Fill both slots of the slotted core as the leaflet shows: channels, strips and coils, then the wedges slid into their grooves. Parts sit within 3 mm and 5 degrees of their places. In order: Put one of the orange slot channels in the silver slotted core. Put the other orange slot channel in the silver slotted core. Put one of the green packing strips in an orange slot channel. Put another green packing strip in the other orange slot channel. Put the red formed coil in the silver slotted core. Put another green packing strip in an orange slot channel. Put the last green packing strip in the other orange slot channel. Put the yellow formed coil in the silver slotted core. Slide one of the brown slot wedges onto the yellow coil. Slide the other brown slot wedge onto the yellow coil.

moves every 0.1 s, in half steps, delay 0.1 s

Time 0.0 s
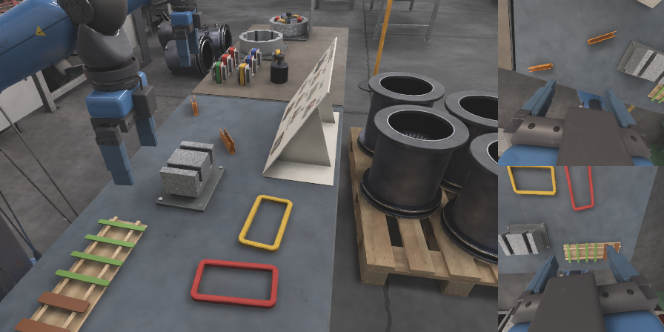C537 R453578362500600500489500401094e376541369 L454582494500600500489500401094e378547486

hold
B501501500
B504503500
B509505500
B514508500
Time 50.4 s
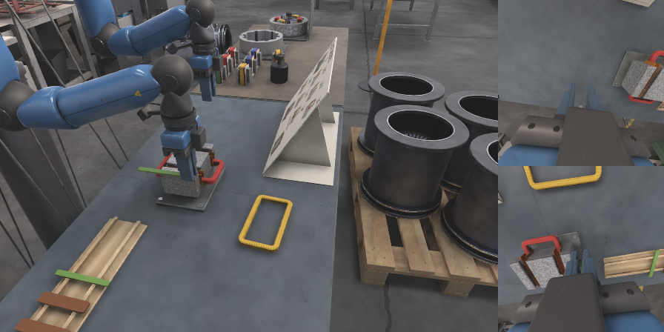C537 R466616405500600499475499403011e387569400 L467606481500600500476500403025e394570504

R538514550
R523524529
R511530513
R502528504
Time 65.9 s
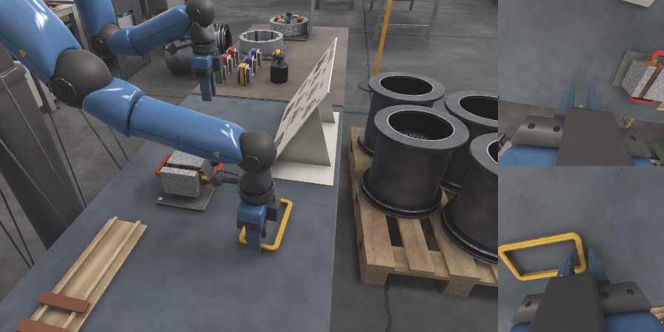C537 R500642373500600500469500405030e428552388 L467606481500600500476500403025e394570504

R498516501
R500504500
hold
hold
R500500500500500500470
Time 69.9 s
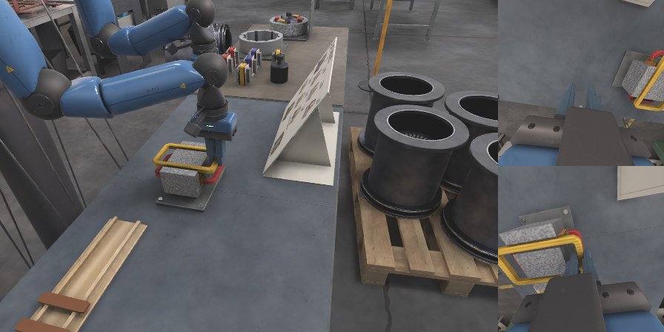C537 R476623422498600501597503476011e399567405 L467606481500600500476500403025e394570504

R498518501
R498510501
hold
hold
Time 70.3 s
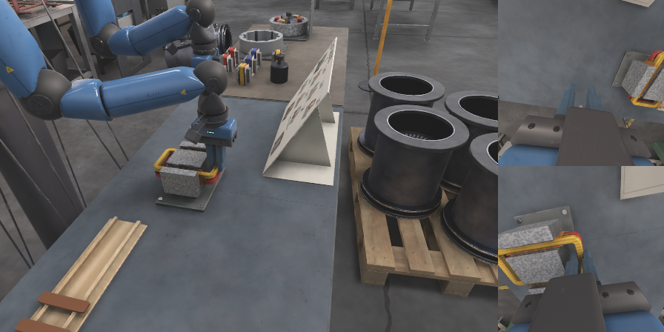C537 R476626422498600501597502475011e399567405 L467606481500600500476500403025e394570504

hold
hold
R498496501
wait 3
R497498499500500500511
hold
R498498501
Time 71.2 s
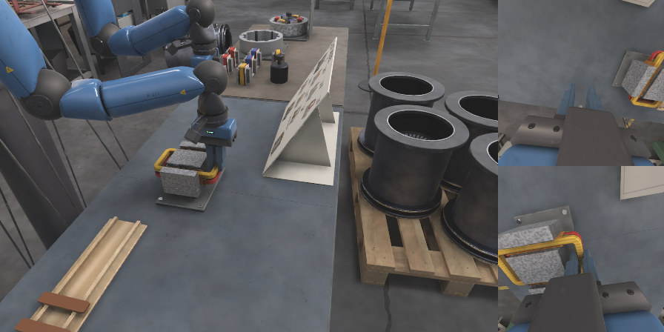C537 R475626422498600501597502475011e398567405 L467606481500600500476500403025e394570504

hold
hold
hold
hold
hold
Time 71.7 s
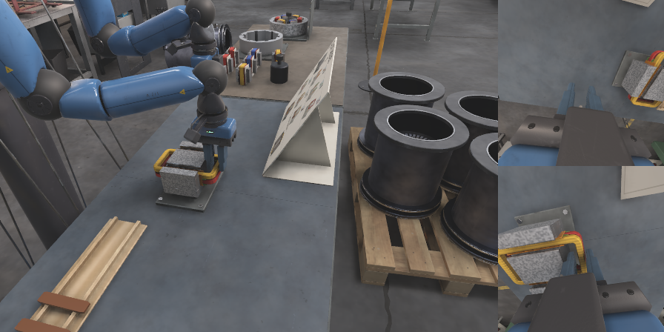C537 R475626422498600501597502475022e399567405 L467606481500600500476500403025e394570504

R502478499500500500512
R501458493500502500500
R492456475500510500500
R481464453500520500500
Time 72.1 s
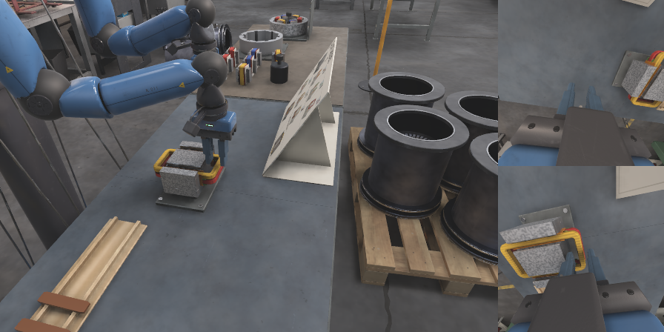C537 R475619420498600501596502472034e398567404 L467606481500600500476500403025e394570504

R472474431500530500500
R464484413498538501500
R461492408498542501500
R459496409500542500500
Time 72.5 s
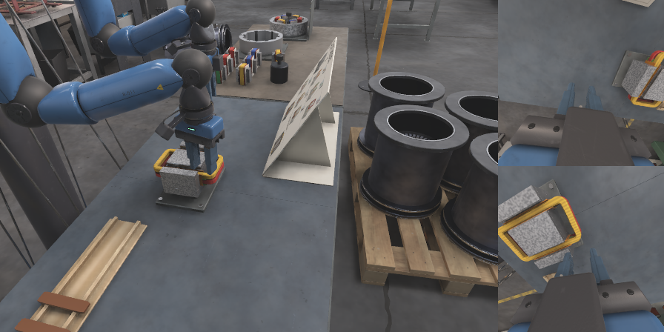C537 R468615402498600501585502447034e390569400 L467606481500600500476500403025e394570504

R456500408500542500500
R453504410498542501500
R448506414497542499500
R443508417497542499500
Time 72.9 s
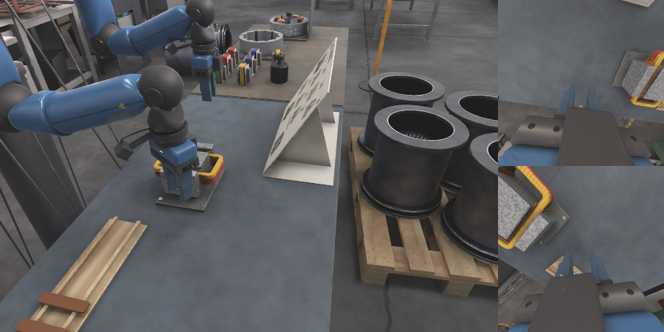C537 R457616382500600502563502423034e381570398 L467606481500600500476500403025e394570504

R438512419498544501500
R435514423498544501500
R432516426498542501500
R430518430498542501500
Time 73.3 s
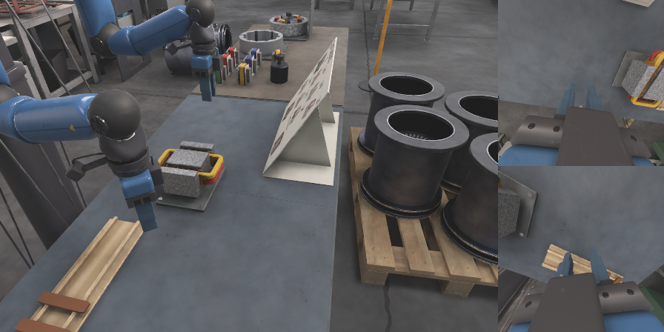C537 R445618367500600502538502408034e374570399 L467606481500600500476500403025e394570504

R427520434496542502500
R422520438496542502500
R420524442498540501500
R421528443498540501500
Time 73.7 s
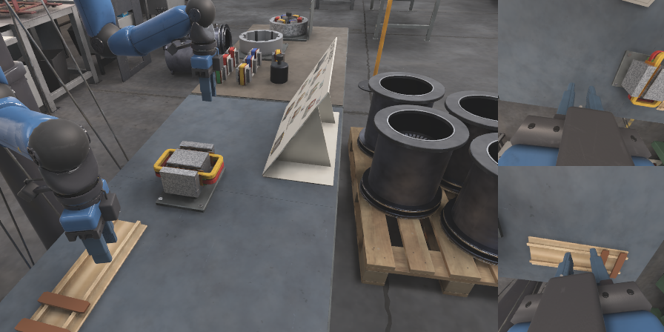C537 R426623351500600501503501400034e368570405 L467606481500600500476500403025e394570504

R425536448498538501500
R432540453498534501500
R450540467498524501500
R471536481498514501500
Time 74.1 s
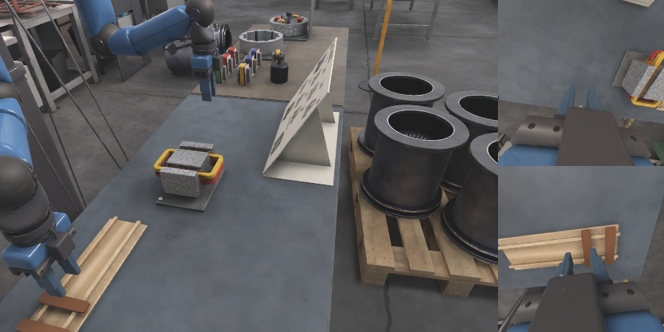C537 R411631341501600501478501402034e369569408 L467606481500600500476500403025e394570504

R485522492
hold
hold
hold
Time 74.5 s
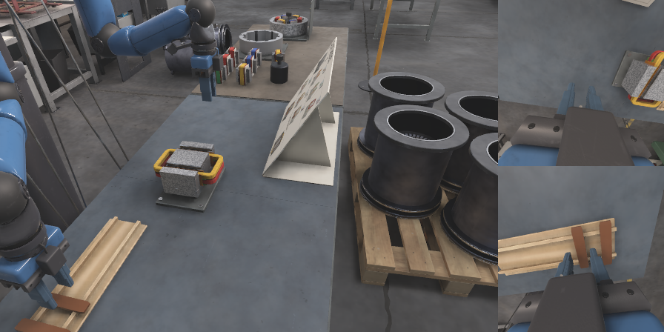C537 R409634340500600500475500403034e369569409 L467606481500600500476500403025e394570504

R500516500
R500530500
R502530499
R502524499
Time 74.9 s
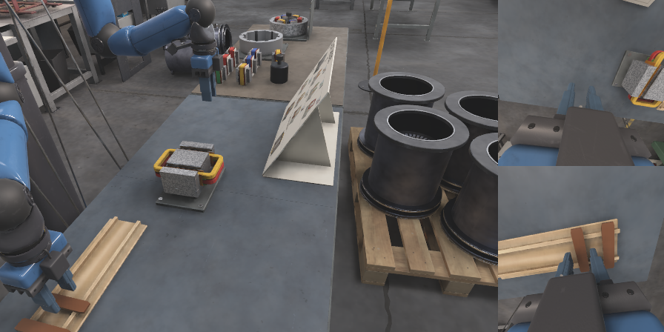C537 R410639340500600500476500403034e369569408 L467606481500600500476500403025e394570504

R500514500
hold
hold
R500500500500500500466
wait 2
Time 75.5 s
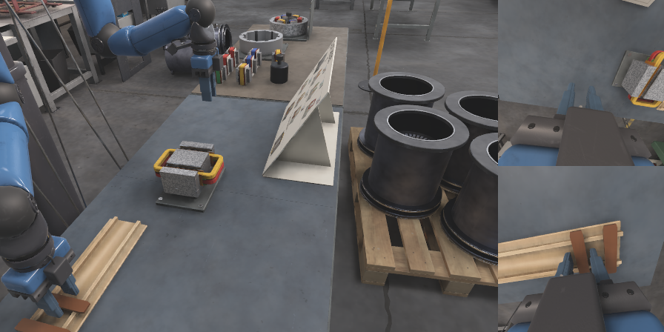C537 R410641340500600500476500403034e369570408 L467606481500600500476500403025e394570504

R500498500
hold
hold
hold
hold
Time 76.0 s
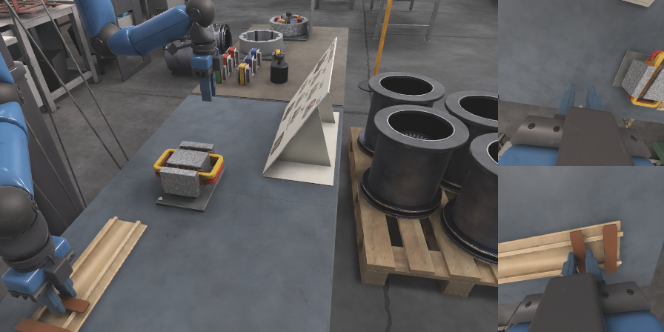C537 R410641340500600500476500403020e369570408 L467606481500600500476500403025e394570504

R501478502
R508458507
R530450521
R553452539
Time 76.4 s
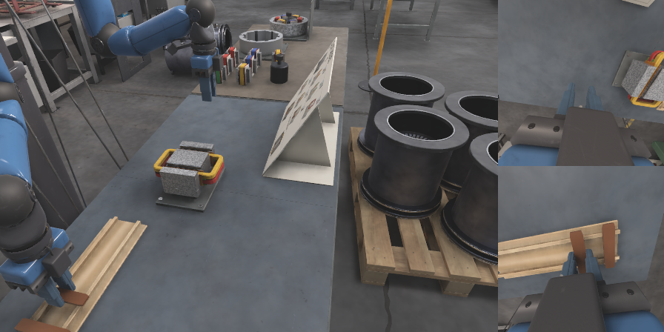C537 R413633342500600500475500403020e368569408 L467606481500600500476500403025e394570504

R568458551
R573464557
R576468563
R573470566
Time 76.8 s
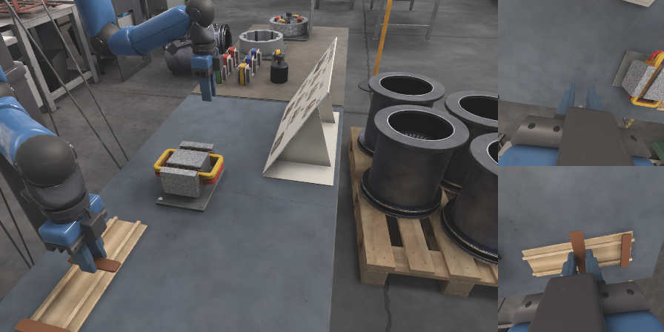C537 R428625354500600500476499403020e367570406 L467606481500600500476500403025e394570504

R566472574
R560474580
R548478588
R534480595
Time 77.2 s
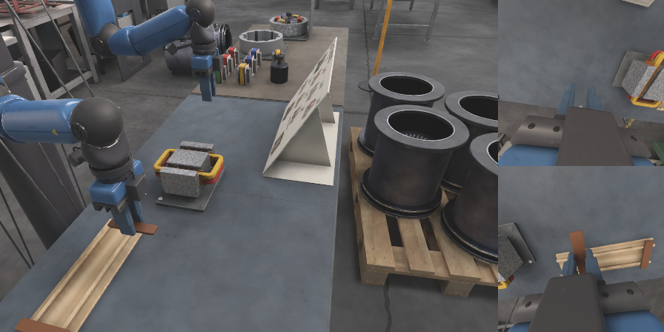C537 R441619372500600499476499403020e368570402 L467606481500600500476500403025e394570504

R516482599
R499486601
R484490602
R471492599
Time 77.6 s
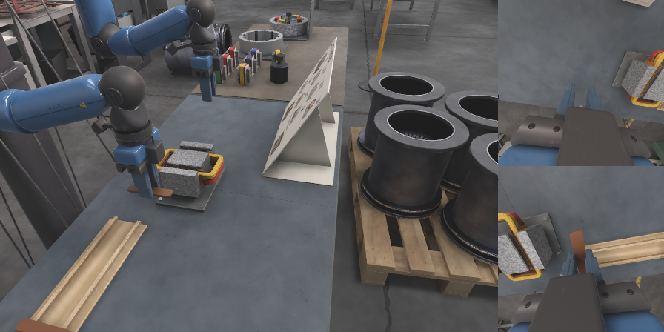C537 R442616394500600499476499403020e363569400 L467606481500600500476500403025e394570504

R461498597
R457502593
R454510588
R455518580
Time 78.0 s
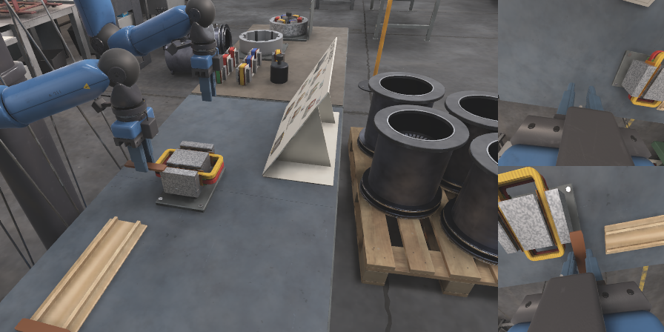C537 R433616415500600499476499403020e356568394 L467606481500600500476500403025e394570504

R469526558
R483530533
R504524512
R516518501
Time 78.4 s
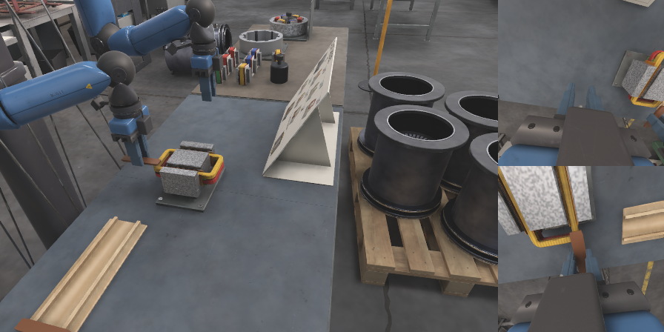C537 R429622423500600500476500403020e356568391 L467606481500600500476500403025e394570504

R514508497
hold
R500500500
hold
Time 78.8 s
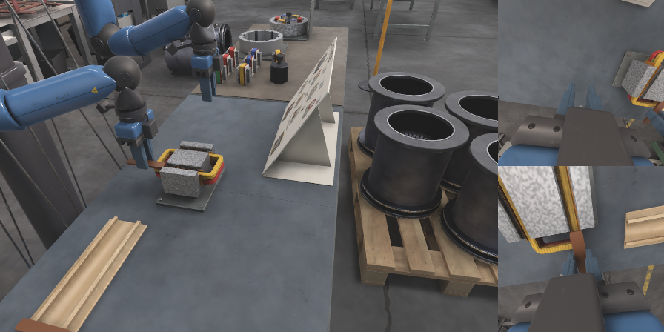C537 R431623423500600500475500403020e357568392 L467606481500600500476500403025e394570504

hold
hold
R508500498
R514500497
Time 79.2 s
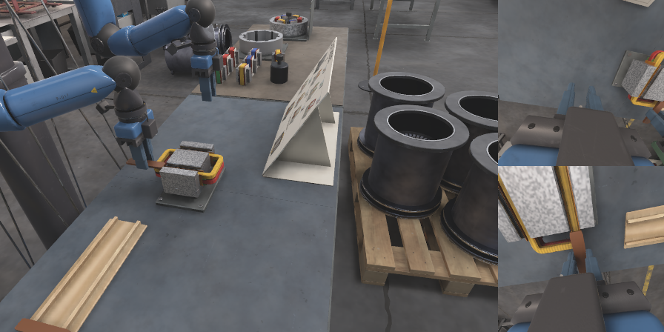C537 R431623423500600500476500403020e357568392 L467606481500600500476500403025e394570504

R510500497
R504498498
hold
hold
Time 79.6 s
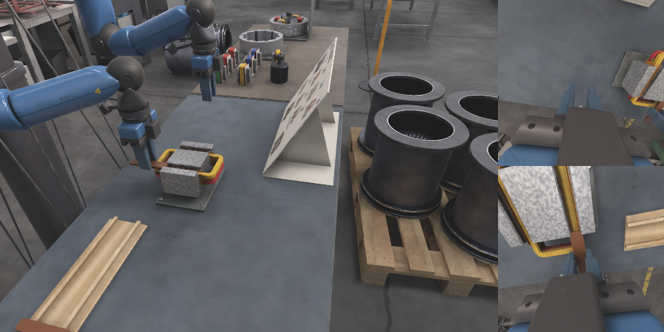C537 R433623422500600500476500403020e359568393 L467606481500600500476500403025e394570504

R514498497
R528498493
R531498491
R530498492
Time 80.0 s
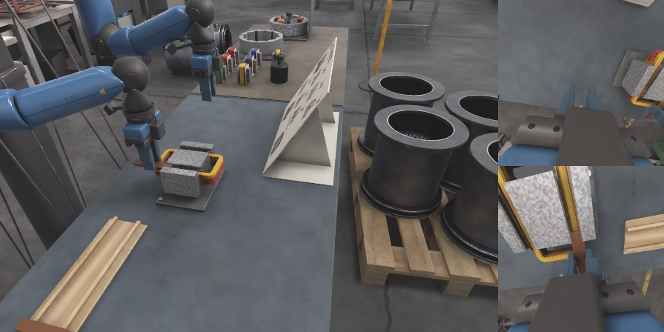C537 R437623421500600501476500403020e361569394 L467606481500600500476500403025e394570504

R518498496
hold
hold
hold
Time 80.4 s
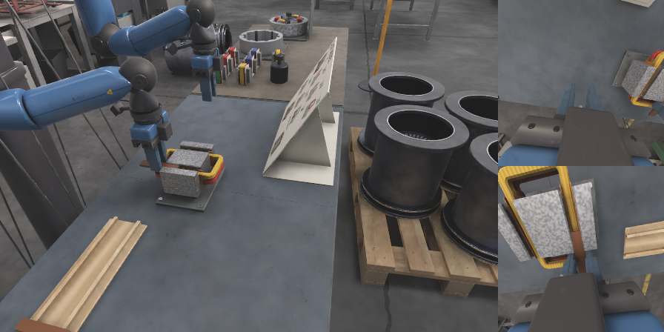C537 R440623421500600500476500403020e364569396 L467606481500600500476500403025e394570504

R498498501500500500510
R498498501500500500509
hold
hold
hold
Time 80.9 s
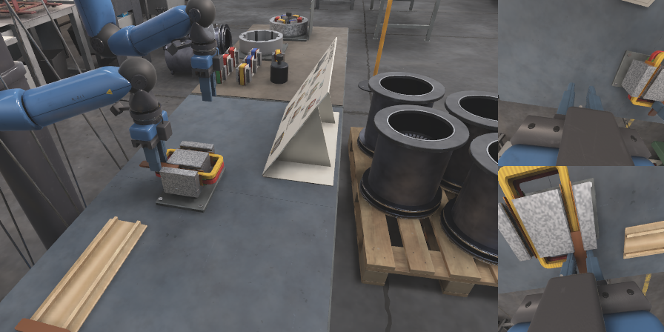C537 R440623421500600500476500403029e364569396 L467606481500600500476500403025e394570504

hold
hold
hold
R474500506
R446500513
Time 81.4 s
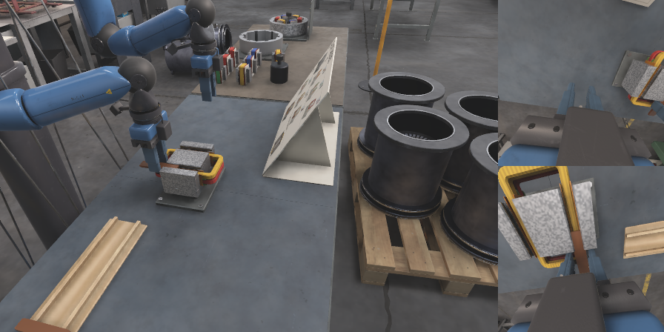C537 R437623421500600500475500403029e362569395 L467606481500600500476500403025e394570504

R430498517
R427498520
R447500524
R473502527
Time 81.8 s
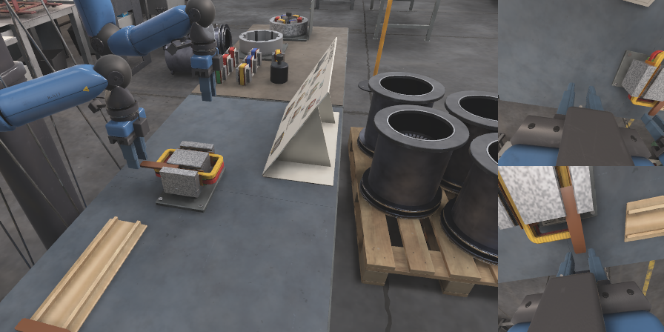C537 R423623426501600500476500403029e353567388 L467606481500600500476500403025e394570504

R501502524
R523500515
R537498502
R543498492
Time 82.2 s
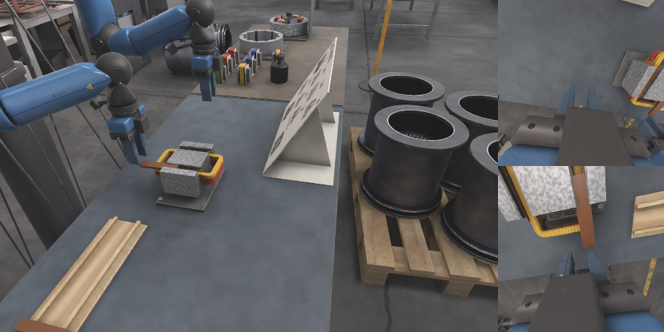C537 R427623429500600500476500403029e357568390 L467606481500600500476500403025e394570504

R548500489
R547500488
R545498487
R541498488
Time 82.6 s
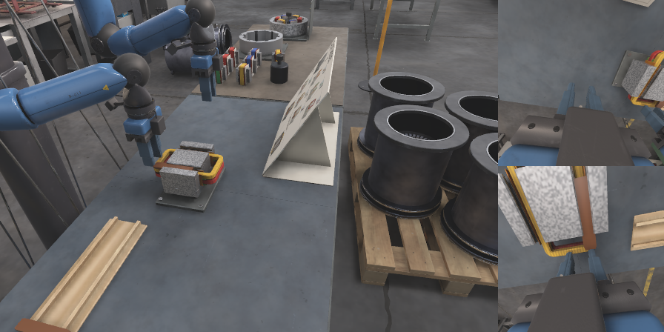C537 R437623426500600501476501403029e364569395 L467606481500600500476500403025e394570504

R524498495
R506500499
hold
hold
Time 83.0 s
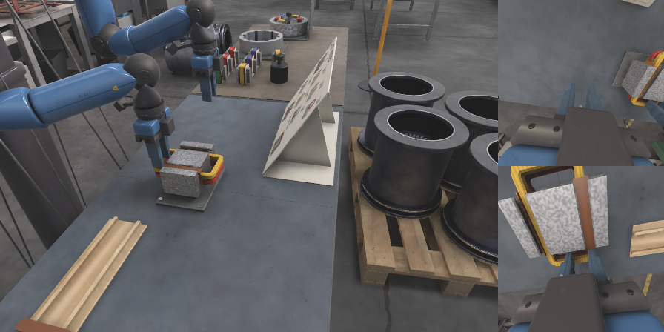C537 R440623425500600500476500403029e366570396 L467606481500600500476500403025e394570504

R493482499500500500505
R488468495
R492470470
R497478439
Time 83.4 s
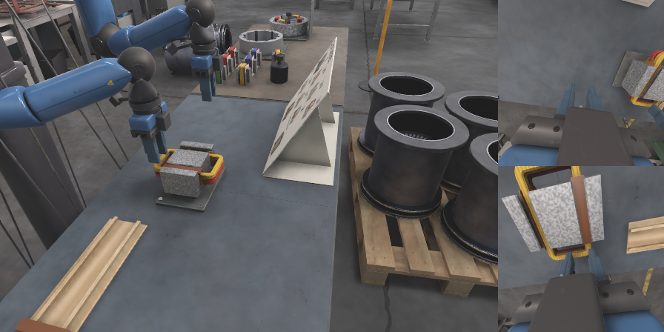C537 R439618423500600501476501403032e364569396 L467606481500600500476500403025e394570504

R498486414
R498492398
R495498391
R492502390
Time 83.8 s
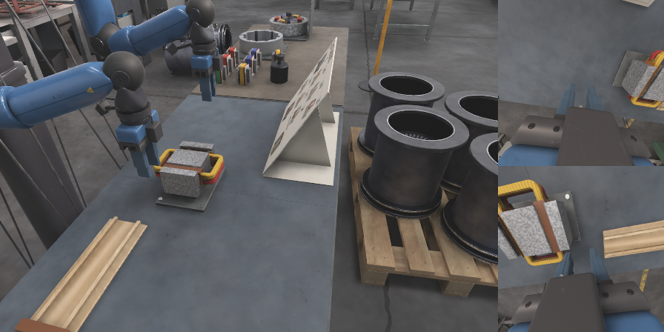C537 R438616401500600501476501403034e359569399 L467606481500600500476500403025e394570504

R488504390
R483506390
R476510394
R470512394
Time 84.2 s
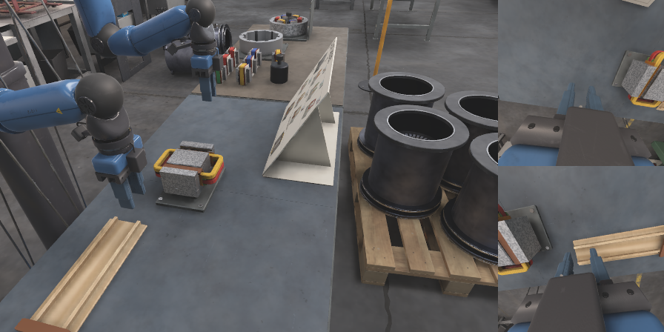C537 R434617377500600502476502403034e360569405 L467606481500600500476500403025e394570504

R464512395
R458514398
R454518402
R448520405
